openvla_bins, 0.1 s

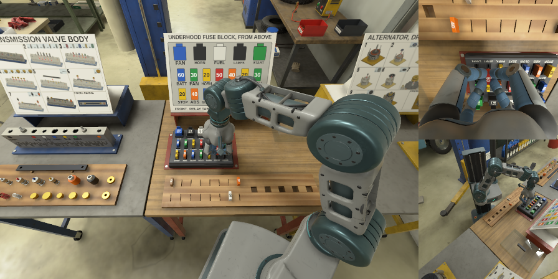R 32 35 683, 0 58 81, -72 -57 41, 12, tips 0 -15 156, 16 0 156, 0 16 156, -16 0 156. Base. Head 29 54. Camera 675, 0 -58 -81

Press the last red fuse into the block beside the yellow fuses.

128 131 131 128 128 130 0 128 128 128 128 128 128 128 128 128 128 128 128 128 128 128 128 128
